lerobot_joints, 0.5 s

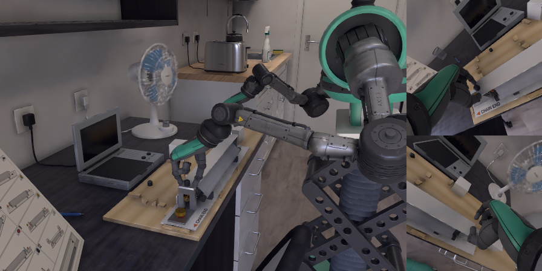R joints 26 20 -45 123 2 -97 49, 425 -38 123, -1 0 -100, 100 1 -1, 9, tips 17 30 107, 18 65 108, 6 43 74, -10 40 66, -22 39 59. L joints -21 54 19 122 45 -61 19, 417 384 104, 0 1 -100, -100 -1 0, 13, tips 15 -28 124, 15 -69 125, 7 -44 69, -10 -41 60, -22 -40 55. Torso joints 266. Base. Camera 98 1131 511, 33 -89 -33, -94 -35 0
{"right_j1.pos": 26.0, "right_j2.pos": 20.0, "right_j3.pos": -45.2, "right_j4.pos": 123.2, "right_j5.pos": 2.3, "right_j6.pos": -97.4, "right_j7.pos": 48.6, "right_grip.pos": 9, "right_thumb_x.pos": 17.1, "right_thumb_y.pos": 30.0, "right_thumb_z.pos": 106.5, "right_index_x.pos": 17.7, "right_index_y.pos": 64.6, "right_index_z.pos": 107.7, "right_middle_x.pos": 6.3, "right_middle_y.pos": 43.2, "right_middle_z.pos": 73.9, "right_ring_x.pos": -9.9, "right_ring_y.pos": 40.3, "right_ring_z.pos": 65.9, "right_little_x.pos": -21.5, "right_little_y.pos": 38.8, "right_little_z.pos": 59.5, "left_j1.pos": -21.1, "left_j2.pos": 54.0, "left_j3.pos": 18.9, "left_j4.pos": 122.5, "left_j5.pos": 44.9, "left_j6.pos": -61.4, "left_j7.pos": 19.0, "left_grip.pos": 14, "left_thumb_x.pos": 15.0, "left_thumb_y.pos": -28.3, "left_thumb_z.pos": 123.8, "left_index_x.pos": 15.2, "left_index_y.pos": -69.3, "left_index_z.pos": 125.1, "left_middle_x.pos": 6.7, "left_middle_y.pos": -44.0, "left_middle_z.pos": 68.5, "left_ring_x.pos": -10.3, "left_ring_y.pos": -41.3, "left_ring_z.pos": 60.4, "left_little_x.pos": -21.7, "left_little_y.pos": -40.1, "left_little_z.pos": 55.2, "t1.pos": 265.8, "forward.pos": 0.0, "left.pos": 0.0, "turn_left.pos": 0.0}

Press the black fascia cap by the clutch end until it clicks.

{"right_j1.pos": 26.0, "right_j2.pos": 20.0, "right_j3.pos": -45.1, "right_j4.pos": 123.1, "right_j5.pos": 2.3, "right_j6.pos": -97.3, "right_j7.pos": 48.6, "right_grip.pos": 9, "right_thumb_x.pos": 17.2, "right_thumb_y.pos": 29.7, "right_thumb_z.pos": 107.4, "right_index_x.pos": 17.0, "right_index_y.pos": 63.9, "right_index_z.pos": 108.2, "right_middle_x.pos": 6.3, "right_middle_y.pos": 43.2, "right_middle_z.pos": 74.0, "right_ring_x.pos": -9.9, "right_ring_y.pos": 40.3, "right_ring_z.pos": 66.0, "right_little_x.pos": -21.0, "right_little_y.pos": 38.8, "right_little_z.pos": 59.3, "left_j1.pos": -15.9, "left_j2.pos": 57.2, "left_j3.pos": 17.1, "left_j4.pos": 121.5, "left_j5.pos": 47.6, "left_j6.pos": -64.4, "left_j7.pos": 20.4, "left_grip.pos": 14, "left_thumb_x.pos": 15.0, "left_thumb_y.pos": -27.2, "left_thumb_z.pos": 123.8, "left_index_x.pos": 15.4, "left_index_y.pos": -67.1, "left_index_z.pos": 125.1, "left_middle_x.pos": 6.3, "left_middle_y.pos": -43.7, "left_middle_z.pos": 73.7, "left_ring_x.pos": -10.3, "left_ring_y.pos": -40.3, "left_ring_z.pos": 65.4, "left_little_x.pos": -21.5, "left_little_y.pos": -39.1, "left_little_z.pos": 59.9, "t1.pos": 265.8, "forward.pos": 0.1, "left.pos": -0.2, "turn_left.pos": 0.0}
